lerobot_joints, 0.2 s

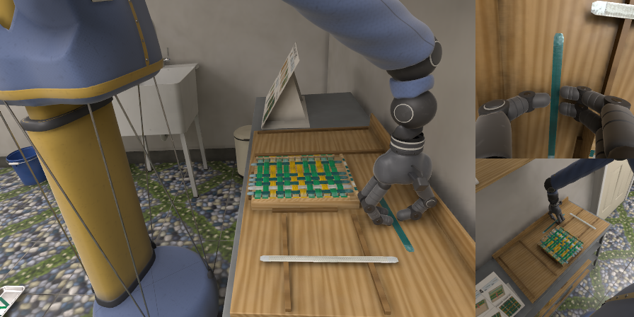R joints 92 18 -127 74 -55 12 -48, 889 -138 14, 0 1 -100, -96 -28 0, 13, tips 0 -19 158, 15 17 160, -15 17 160. Torso joints 821. Base. Camera 797 -789 499, -34 82 -46, 94 34 -9
{"j1.pos": 92.2, "j2.pos": 18.3, "j3.pos": -127.0, "j4.pos": 73.8, "j5.pos": -54.9, "j6.pos": 11.7, "j7.pos": -47.9, "grip.pos": 9, "thumb_x.pos": 0.0, "thumb_y.pos": -18.7, "thumb_z.pos": 158.4, "index_x.pos": 15.2, "index_y.pos": 16.9, "index_z.pos": 159.6, "middle_x.pos": -15.2, "middle_y.pos": 17.3, "middle_z.pos": 160.0, "t1.pos": 821.2, "forward.pos": 0.0, "left.pos": 0.0, "turn_left.pos": 0.0}

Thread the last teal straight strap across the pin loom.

{"j1.pos": 92.1, "j2.pos": 18.2, "j3.pos": -127.0, "j4.pos": 73.8, "j5.pos": -54.9, "j6.pos": 11.6, "j7.pos": -47.9, "grip.pos": 6, "thumb_x.pos": 0.0, "thumb_y.pos": -14.7, "thumb_z.pos": 158.4, "index_x.pos": 15.2, "index_y.pos": 12.9, "index_z.pos": 159.6, "middle_x.pos": -15.2, "middle_y.pos": 12.3, "middle_z.pos": 160.0, "t1.pos": 821.0, "forward.pos": 0.1, "left.pos": 0.0, "turn_left.pos": 0.0}
